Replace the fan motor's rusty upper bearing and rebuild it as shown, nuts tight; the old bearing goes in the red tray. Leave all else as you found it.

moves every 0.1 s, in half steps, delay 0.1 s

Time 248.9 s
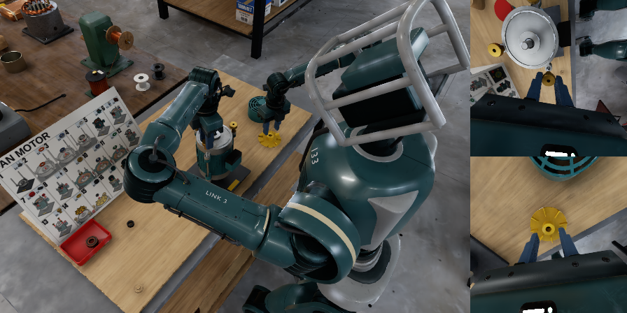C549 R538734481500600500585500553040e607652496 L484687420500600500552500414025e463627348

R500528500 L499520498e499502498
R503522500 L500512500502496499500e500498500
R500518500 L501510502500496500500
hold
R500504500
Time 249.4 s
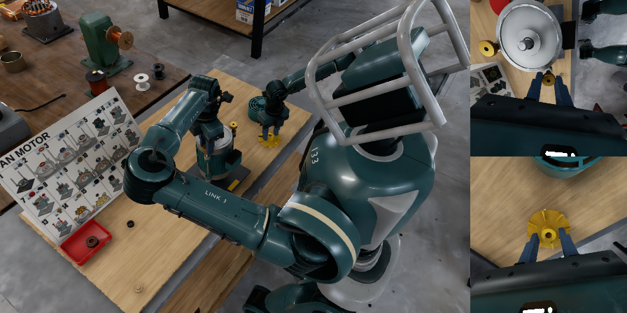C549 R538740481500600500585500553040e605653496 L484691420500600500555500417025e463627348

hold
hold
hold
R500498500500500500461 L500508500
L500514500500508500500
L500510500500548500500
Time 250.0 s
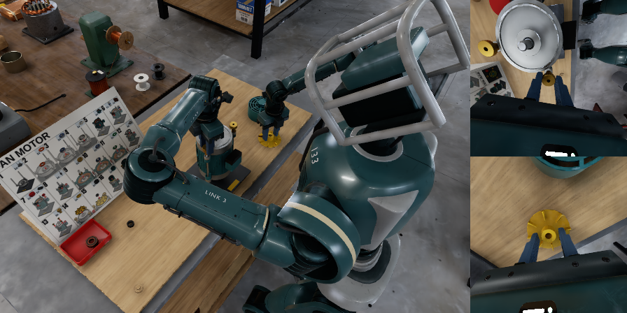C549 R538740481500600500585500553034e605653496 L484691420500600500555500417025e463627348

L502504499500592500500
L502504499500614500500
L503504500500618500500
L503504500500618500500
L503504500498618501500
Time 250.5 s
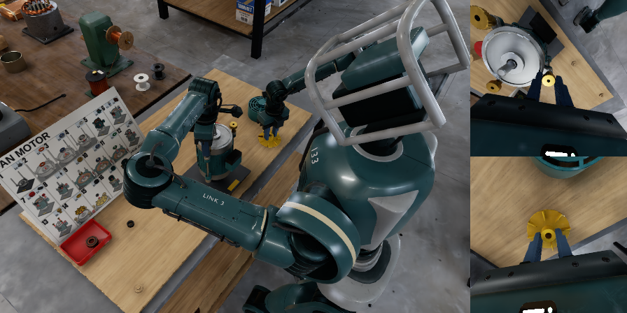C549 R538740481500600500585500553027e605653496 L484692420500600500471500404025e462632348

L503504500498618501500
L503504500498618501500
L503504500498620501500e498510501
L503504500498618501500
L503504500498618501500
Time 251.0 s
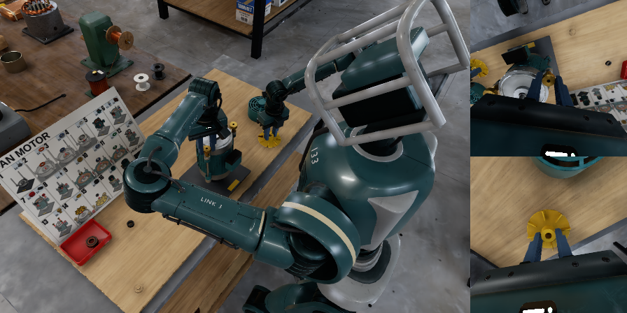C549 R538740481500600500585500553027e605653496 L484692420500600500405500470025e461635348

L503504500498618501500
L503504500498620501500
R500500500 L504504502498620501500e501506504
L504504502498618501500
L504504502498618501500
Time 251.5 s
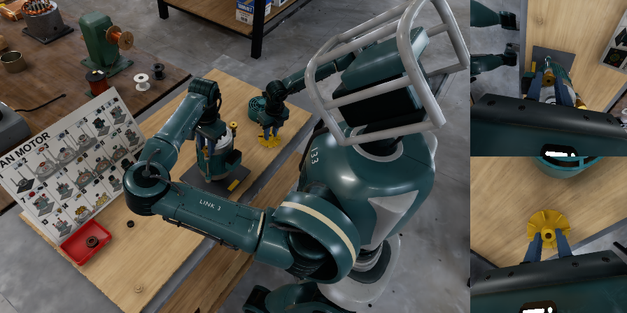C549 R538740481500600500585500553027e605653496 L484692420500600500437500578025e461637348

L504504502500618500500
L504502502499618498500
L504502502499620498500
L504502502499620498500
L504502502498618501500e500500500
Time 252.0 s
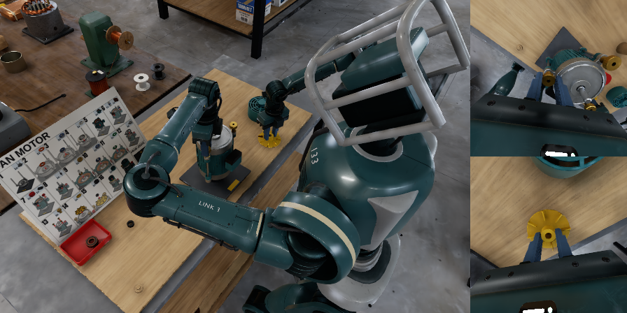C549 R538740481500600500585500553027e605653496 L484692420500600500539500592025e460640349

L504502502498618501500
L504502502498620501500
L504502502497612500500
L504502502497570500500
L504502502500528500500
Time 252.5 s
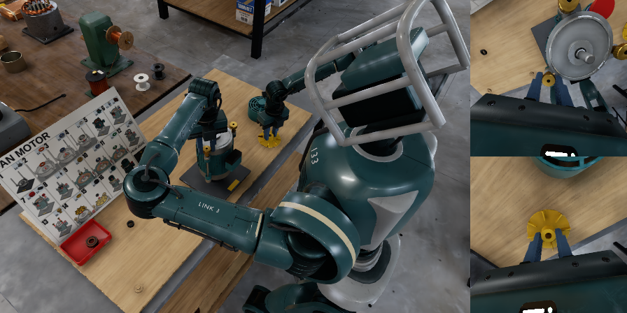C549 R538740481500600500585500553027e605653496 L484692420500600500598500522025e460641349

hold
hold
L500500500500500500500
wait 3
L503500500500490500514
L504502502500474500509
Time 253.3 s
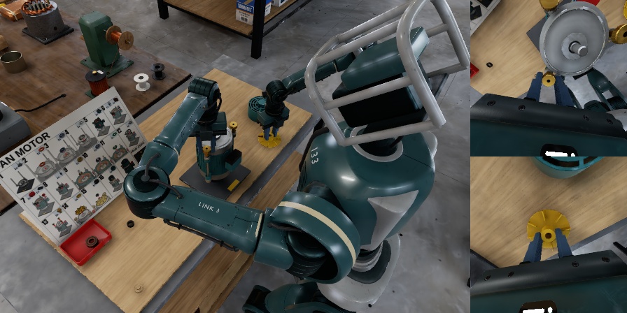C549 R538740481500600500585500553027e605653496 L484692420500600500600500510025e460641349

L503502500500438500500
L500502500500402500500
L499500498502384499500
L500500500502382499500
L500500500500382500500
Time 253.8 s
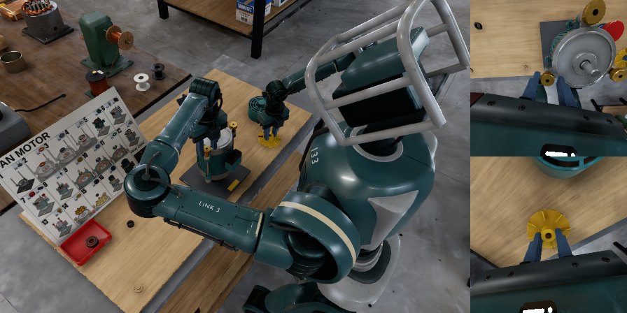C549 R538740481500600500585500553027e605653496 L484692420500600500565500576034e460641349

L500500500500382500500
L500500500502380499500e500488497
L500500500502380499500
L500500500500382500500
L500500500500382500500
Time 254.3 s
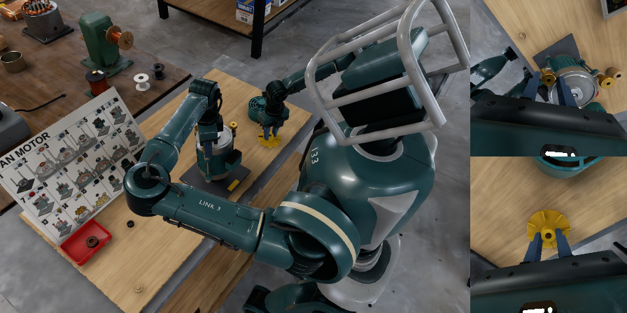C549 R538740481500600500585500553027e605653496 L484693420500600500472500596034e460639349

L500500500500380500500
L500500500502380499500
L500500500502382499500
L499500498500382500500e503484500
L500500500500382500500
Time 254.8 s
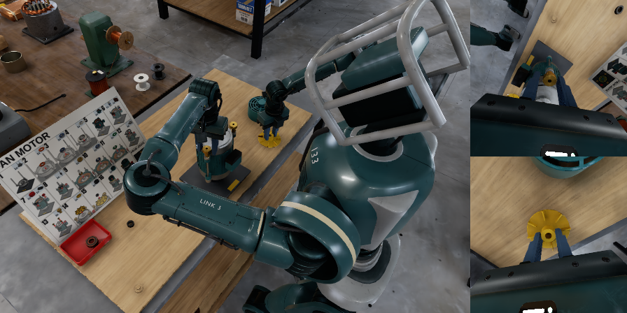C549 R538740481500600500585500553027e605653496 L484693420501600500400501508034e461636348

L500500500500380500500
L500500500500380500500
L498500501500382500500
L500500500500382500500
L500500500500382500500
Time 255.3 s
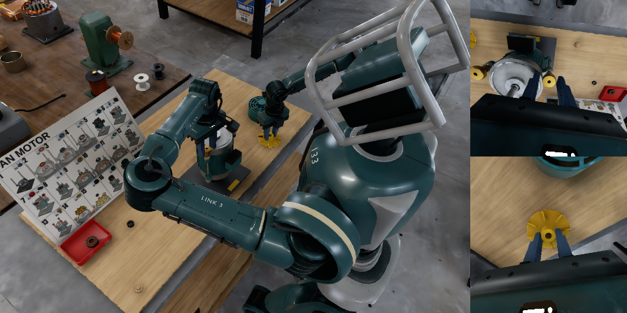C549 R538740481500600500585500553027e605653496 L484693420500600500439500421034e461634348

L500500500502380499500e503482498
L500500500502380499500
L499500498500382500500
L499500498500390500500
L500500500500430500500
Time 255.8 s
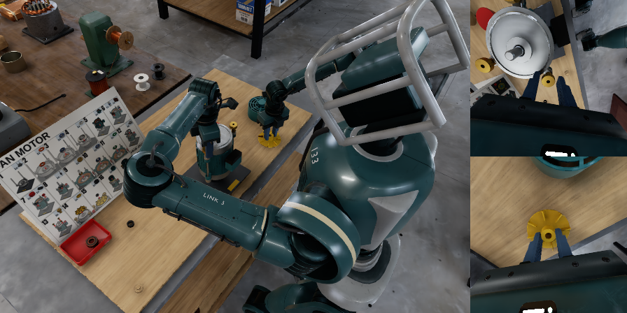C549 R538740481500600500585500553027e605653496 L484693420500600500552500415034e462629348

L500500500500474500500
hold
hold
L500500500500510500466
L500500500500526500500
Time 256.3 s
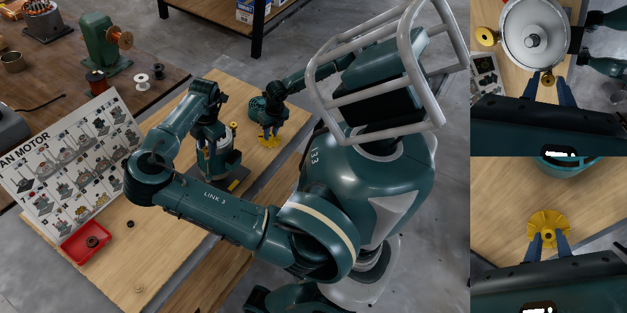C549 R538740481500600500585500553027e605653496 L484693420500600500569500428034e462629348

L500500500500562500500
L502500499498598501500
L502500499498616501500
L500500500498620501500
L500500500500620500500
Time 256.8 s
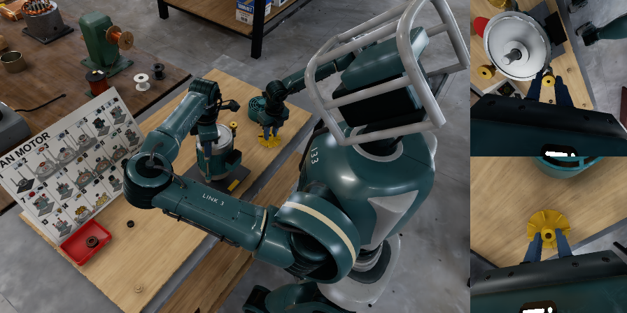C549 R538740481500600500585500553027e605653496 L484693420500600500500500400025e461632348

L500500500498620501500
L500500500498620501500e501504504
L501500502498620501500
L501500502498620501500
L501500502498620501500
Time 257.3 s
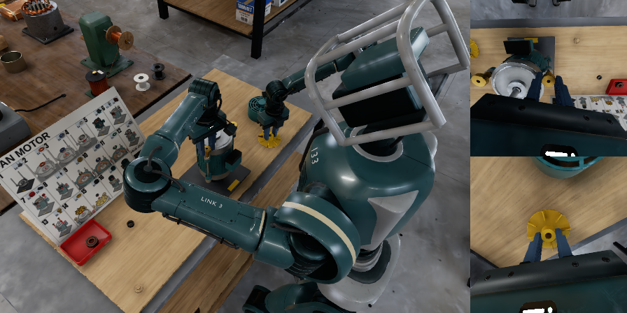C549 R538740481500600500585500553027e605653496 L484693420500600500411500455025e461635348

L501500502498618501500
L501500502498618501500
L501500502498620501500
L501500502500620500500
L501500502500620500500e500500500
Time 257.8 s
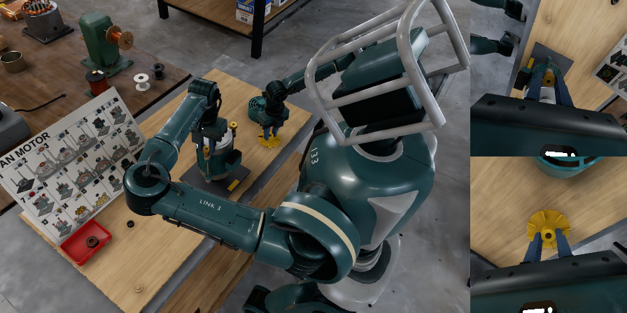C549 R538740481500600500585500553027e605653496 L484693420500600500420500560025e460639348

L501500502500618500500
L501500502500618500500
L503500500500620500500
L503500500500620500500
L503500500498620501500
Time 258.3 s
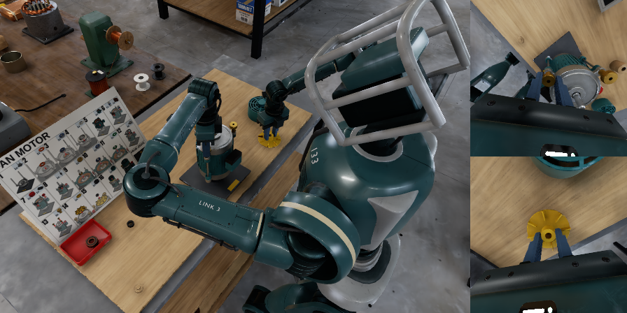C549 R538740481500600500585500553027e605653496 L483693420500600500516500599025e460640348

L503500500498620501500
L503500500498622501500
L503500500497620500500
L503500500498612501500
L502500499498570501500
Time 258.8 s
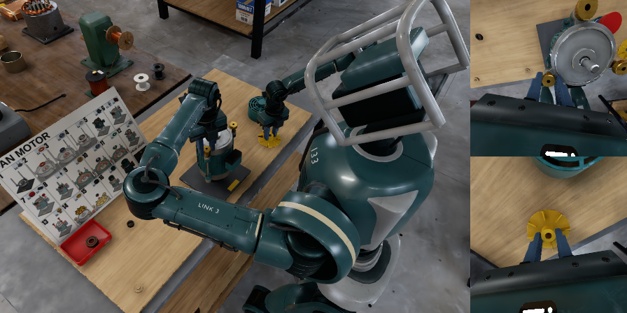C549 R538740481500600500585500553027e605653496 L484693420500600500595500531025e460642349

L502500499498526501500
hold
hold
L500500500500490500515
L500500500500474500509e501492502
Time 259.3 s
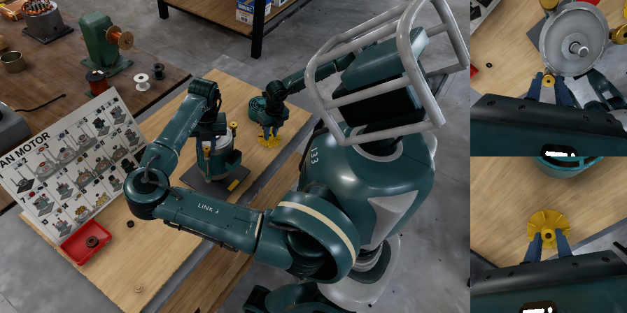C549 R538740481500600500585500553027e605653496 L484693420500600500600500510025e460643349

L500500500498436501500
L500498500500402500500
L500500500500386500500
L499502498500382500500
L500500500500380500500
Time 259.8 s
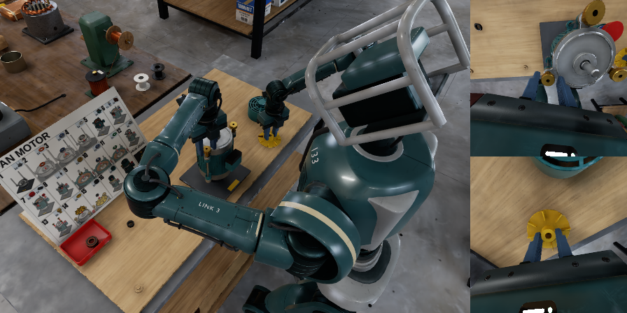C549 R538740481500600500585500553027e605653496 L484693420500600500565500576034e460641349

L500500500502380499500e500488497
L500500500502380499500
L498500501500380500500
L498500501500382500500
L500500500502382499500
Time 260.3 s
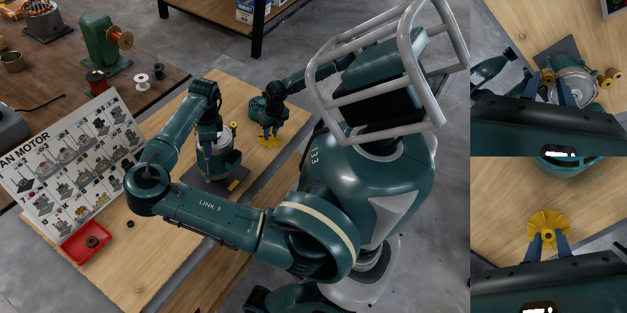C549 R538740481500600500585500553027e605653496 L484693420500600500471500596034e461639349

L500500500502382499500
L500500500500380500500
L500500500500382500500
L500500500500382500500e503484500
L500500500500382500500
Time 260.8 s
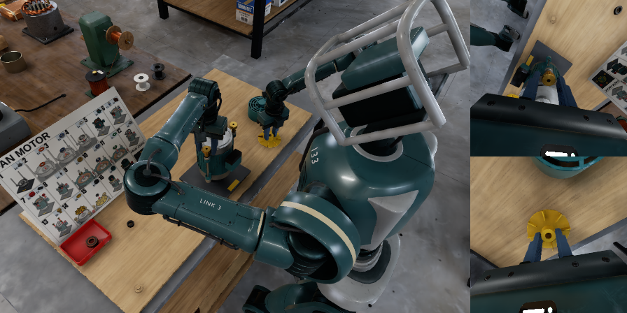C549 R538740481500600500585500553027e605653496 L484693420500600500400500508034e461636349

L500498500500380500500
L500500500502380499500
L497500502501380502500
L500500500500382500500
L500500500500382500500
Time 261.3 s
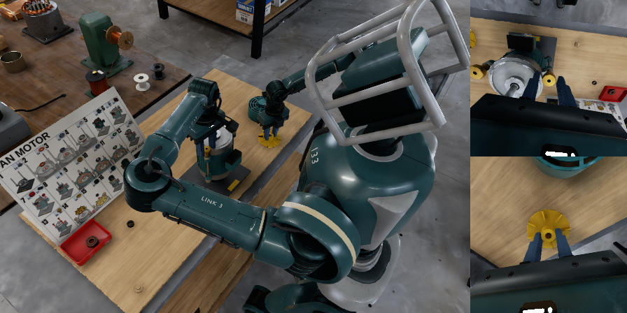C549 R538740481500600500585500553027e605653496 L484693420500600500448500414034e461633349

L500500500502382499500
L500500500502382499500e504480499
L500500500500380500500
L500498500500390500500
L500500500500430500500
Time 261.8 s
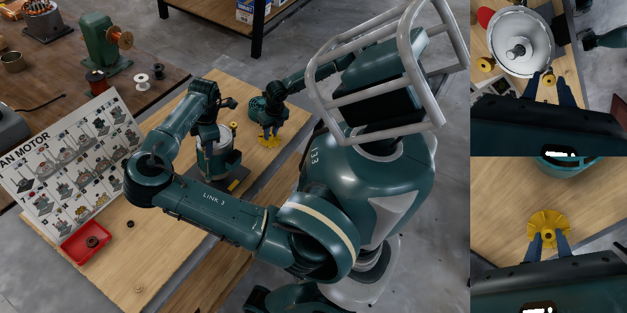C549 R538740481500600500585500553027e605653496 L484693420500600500544500410034e462630348

L500500500500474500500
hold
hold
L500500500500510500466
L500500500500526500500
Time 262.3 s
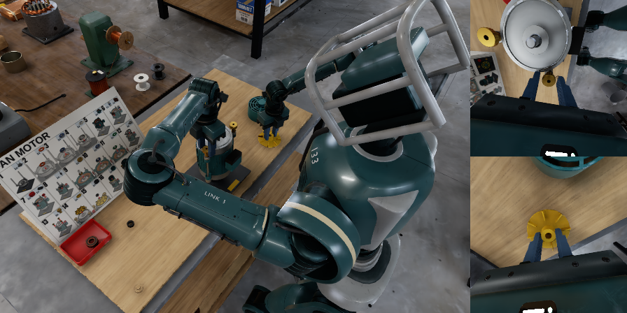C549 R538740481500600500585500553027e605653496 L484692420500600500569500427034e462629348

L500500500500564500500
L498500501500598500500
L498500501500614500500
L498500501500618500500
L498500501498618501500
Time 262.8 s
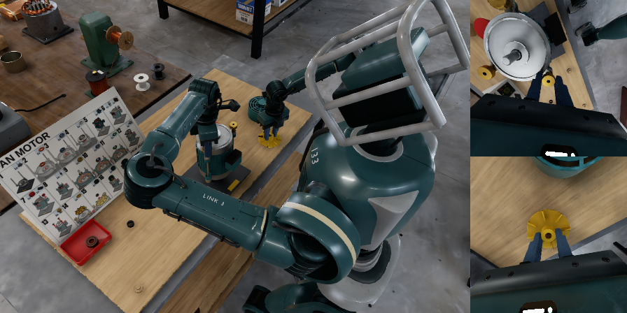C549 R538740481500600500585500553027e605653496 L484693420500600500511500401025e462632348

L498500501500618503500
L498500501501620502500
L500500503500620500500e500506503
L500500503500618500500
L500500503500618500500
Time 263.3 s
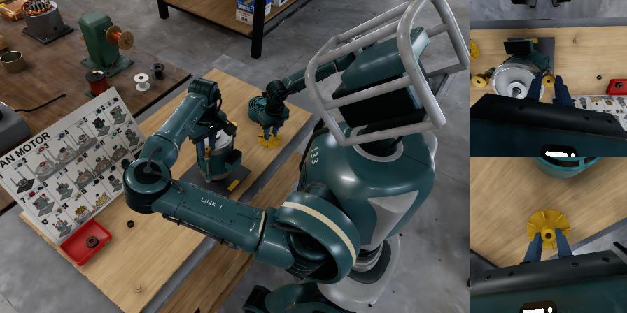C549 R538740481500600500585500553027e605653496 L484693420500600500416500446025e461635348

L500500503501620502500
L501500504501620502500
L501500504501620502500
L501500504501618502500
L502500503501618502500
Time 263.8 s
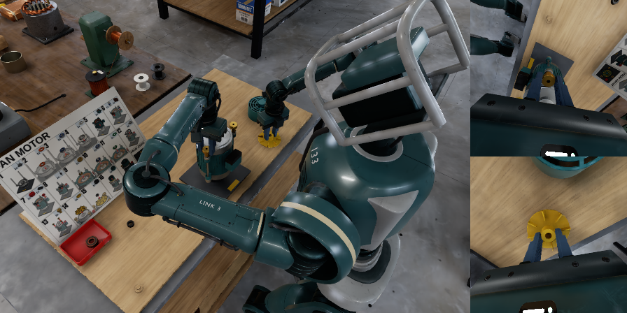C549 R538740481500600500585500553027e605653496 L484693420501600500414501550025e460638348

L502500503501620502500e500500500
L502500503500620500500
L504500502500618500500
L504500502500618500500
L503500500500620500500
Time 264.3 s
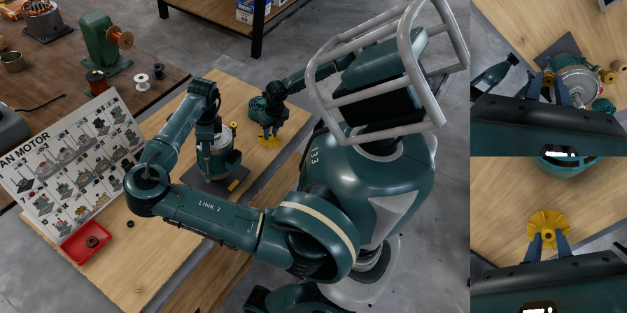C549 R538740481500600500585500553027e605653496 L483693420500600500516500599025e460640349

L503500500500622500500
L503500500498620501500
L503500500498620501500
L502500499498612501500
L502500499498572501500
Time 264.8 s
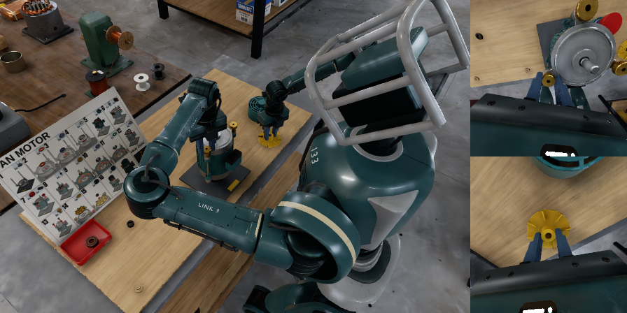C549 R538740481500600500585500553027e605653496 L484693421500600500591500540025e460642349

hold
hold
hold
L502500499498490501514e501492502
L502500499500474500509
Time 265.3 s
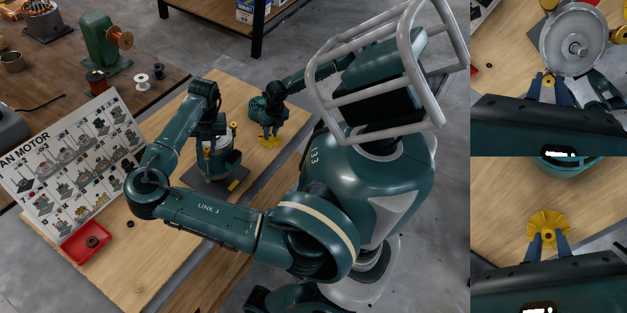C549 R538740481500600500585500553027e605653496 L484693421500600500599500511026e460642349

L500498500500438500500
L497500500500402500500
L500500500500384500500
L500500500500382500500
L500500500500382500500e502488503
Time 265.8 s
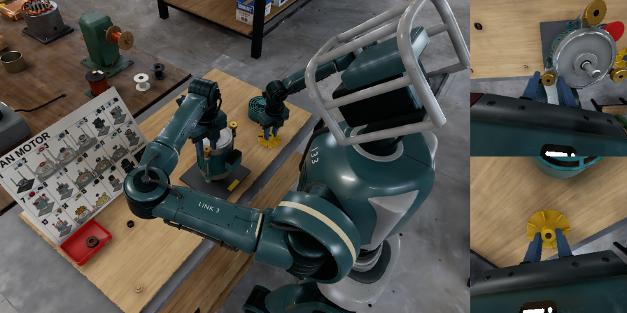C549 R538740481500600500585500553027e605653496 L484693420500600500573500569034e460641349

L500500500500380500500
L501500502502380499500
L500500500502382499500
L500500500500382500500
L500500500500382500500
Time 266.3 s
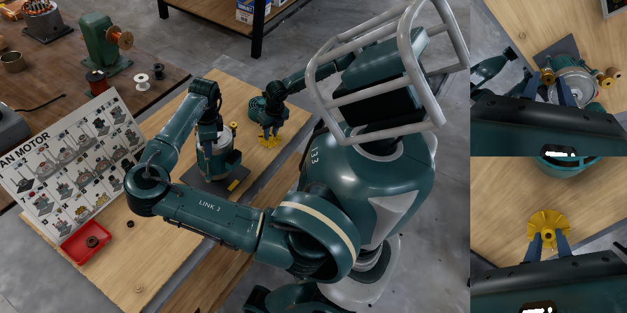C549 R538740481500600500585500553027e605653496 L484693420500600500462500592034e460639349

L500500500500380500500
L500500500502380499500e502486499
L500500500502382499500
L500500500500382500500
L500500500500382500500
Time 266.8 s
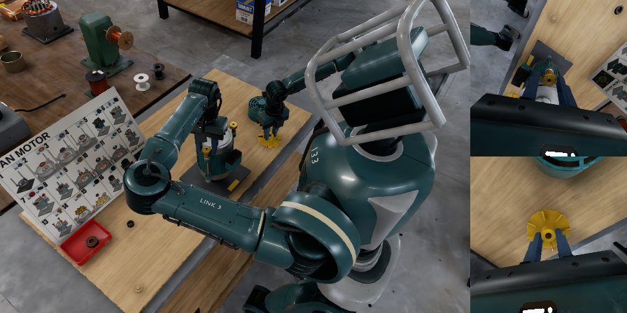C549 R538740481500600500585500553027e605653496 L484693420500600500400500507034e461636348

L500500500500382500500
L500500500500380500500
L500500500500382500500
L500500500500380500500e503482498
L500500500500380500500
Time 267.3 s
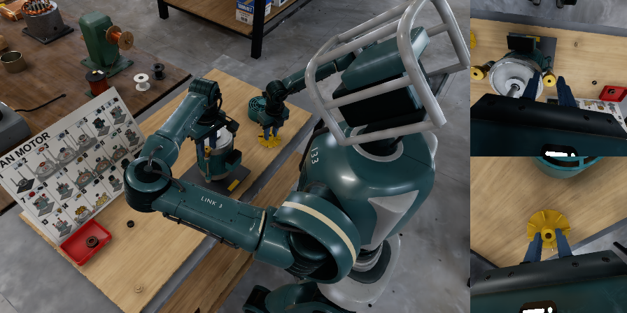C549 R538740481500600500585500553027e605653496 L484693420500600500448500414034e461633348

L501500502500382500500
L500500500502382499500
L500500500502382499500
L500500500500390500500
L500500500500430500500
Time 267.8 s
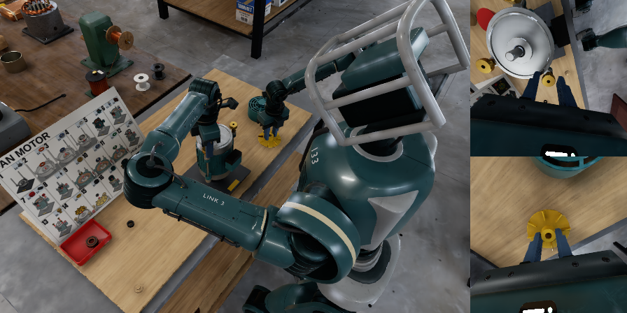C549 R538740481500600500585500553027e605654496 L484693420500600500552500415034e462630348

L500500500500474500500
hold
L500500500500500500500
hold
L500498500500502500466
L500500500500510500500
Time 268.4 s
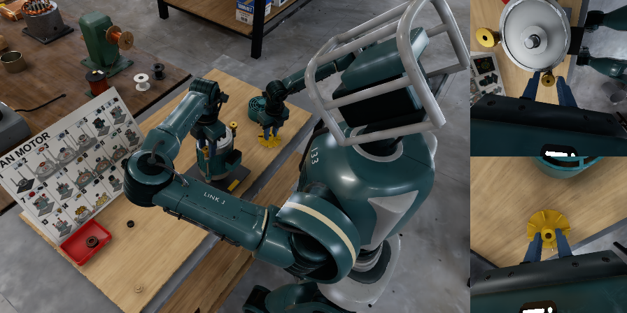C549 R538740481500600500585500553027e605654496 L484693420500600500569500427032e462630348

L500500500500524500500
L500500500500562500500
L500500500498598501500
L500500500498614501500
L500500500498620501500
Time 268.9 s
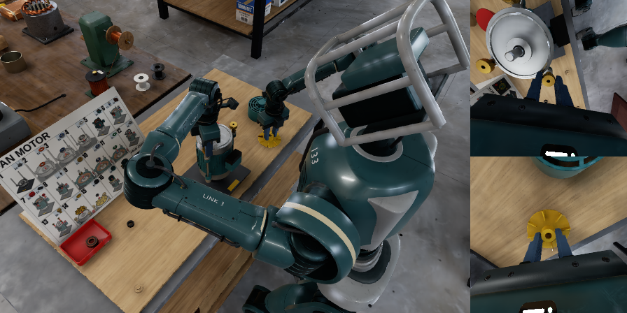C549 R538740481500600500585500553027e605654496 L484692420500600500522500402025e462631348

L500500503500620500500e498508501
L500500503498618501500
L500500503498618501500
L500500503500620500500
L501500504500620500500
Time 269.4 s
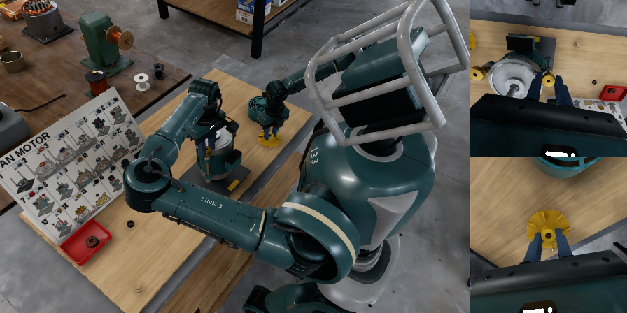C549 R538740481500600500585500553027e605653496 L484693420500600500416500446025e461635348

L501500504500620500500
L501500504500618500500
L501500504500618500500e501504504
L502500506500620500500
L503500505500620500500
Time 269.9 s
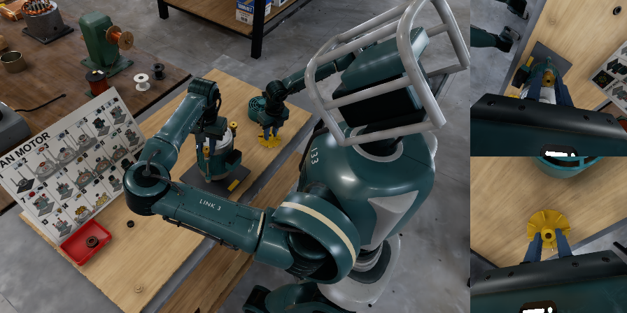C549 R538740481500600500585500553027e605653496 L484693420500600499408500540025e461637348

L503500505500620500500
L503500505502620499500
L503500505502618499500
L505500504500618500500
L504500502500620500500e500500500
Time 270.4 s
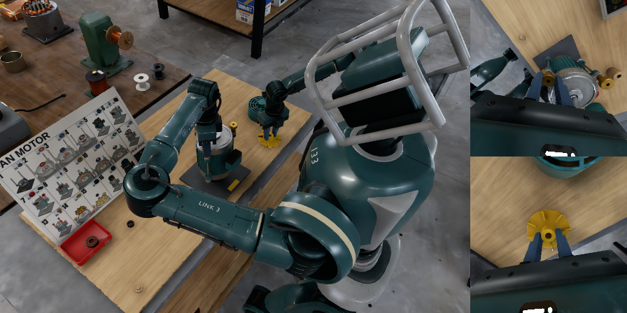C549 R538740481500600500585500553027e605653496 L483693420500600500505500600025e460640349

L504500502500620500500
L504500502499620498500
L504500502497620500500
L503500500498618501500
L503500500498612501500
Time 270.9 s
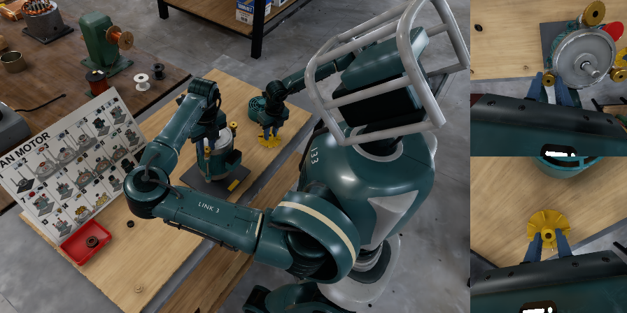C549 R538740481500600500585500553027e605653496 L483693421500600500586500550025e460641349

L503500500498572501500
hold
hold
hold
L500500500500490500515
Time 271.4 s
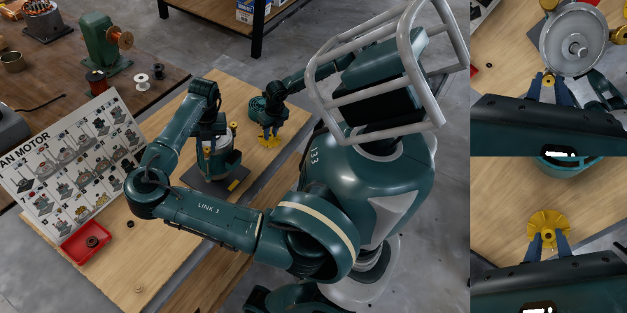C549 R538740481500600500585500553027e605653496 L484693421500600500599500510025e460642349

L500500500500474500509
L500500500500438500500
L502500499500402500500
L502500499500384500500e502488503
L503500500500382500500
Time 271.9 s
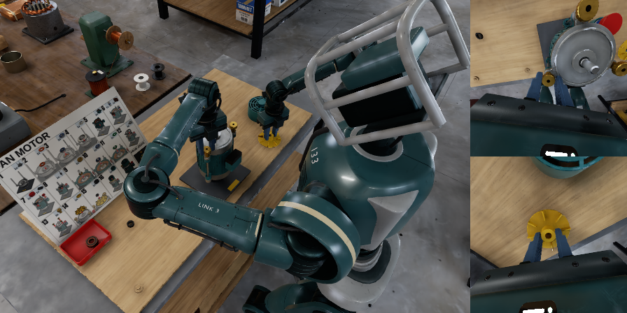C549 R538740481500600500585500553027e605653496 L483693420500600500580500560025e460642349

L501500502500382500500
L500500500502380499500
L497500500502380499500
L499500498500380500500
L500500500500382500500
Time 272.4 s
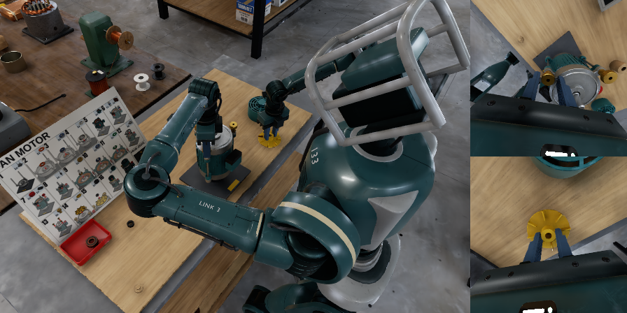C549 R538740481500600500585500553027e605654496 L484693420500600500472500596034e460640349

L501500502500382500500e502486499
L500500500502380499500
L500500500502380499500
L500500500500382500500
L500500500500382500500
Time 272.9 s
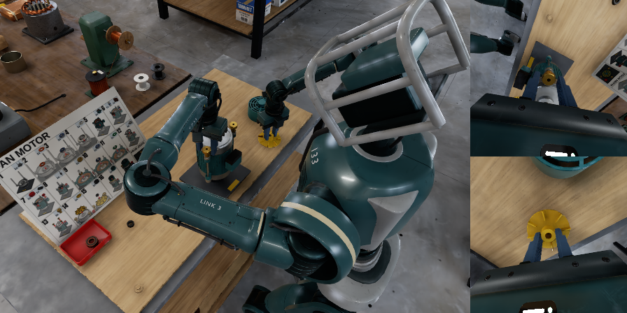C549 R538740481500600500585500553027e605654496 L484693420500600500404500529034e461638349

L500500500500382500500
L500500500502382499500
L500500500502380499500e503484500
L498500501500380500500
L498500501500382500500
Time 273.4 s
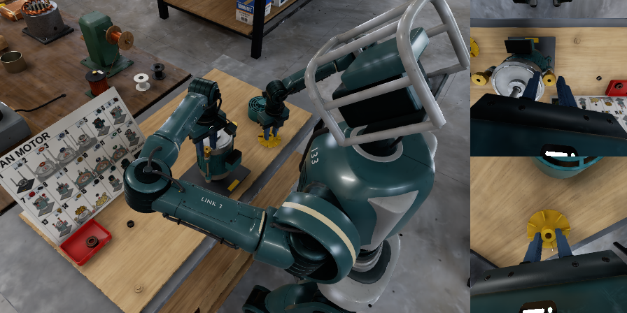C549 R538740481500600500585500553027e605654496 L484693420500600500431500427034e461635348

L500500500500382500500
L500500500500382500500
L500500500500382500500
L500500500502382499500
L500500500502390499500
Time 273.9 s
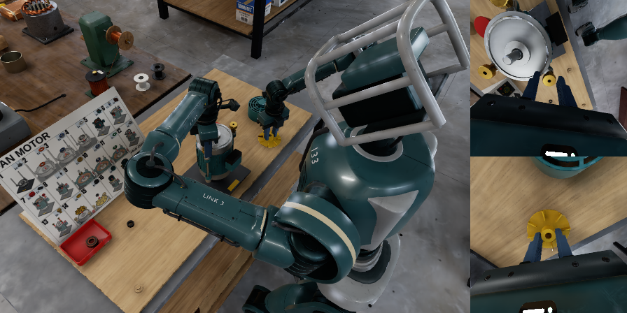C549 R538740481500600500585500553027e605653496 L484693421500600500543500410034e462631349

L500500500500430500500
L500500500500474500500
hold
L500500500500500500500
hold
L500500500500502500466
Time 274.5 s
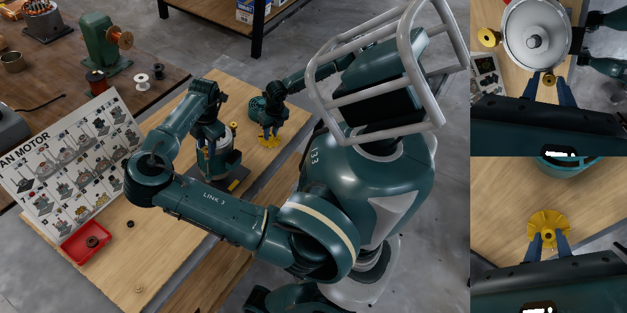C549 R538740481500600500585500553027e605653496 L484693421500600500569500428034e462630348

L500500500500510500500
L500500500500524500500
L498500501500560500500
L498500501500594500500e499502498
L498500501498610501500
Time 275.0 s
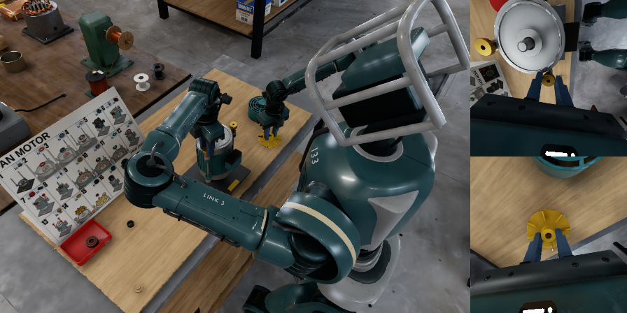C549 R538740481500600500585500553027e605653496 L484693420500600500543500410025e462631348

L497500502498612501500
L497500502500612500500
L497500502501614502500
L498498504501614502500
L498498504501612502500
